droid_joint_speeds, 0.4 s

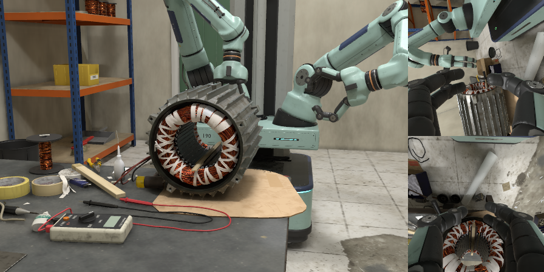R joints -11 17 29 129 -65 56 -29, 445 -54 154, 28 -1 -96, 3 100 0, 35, tips 0 -30 177, 15 28 178, -15 28 178. L joints 43 38 36 91 -14 108 -156, 500 208 219, -34 -88 -34, 15 31 -94, 42, tips 0 33 159, 15 -31 160, -15 -32 160. Torso joints 32. Camera 1899 170 390, -96 -20 -21, -21 98 0

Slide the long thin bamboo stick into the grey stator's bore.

done
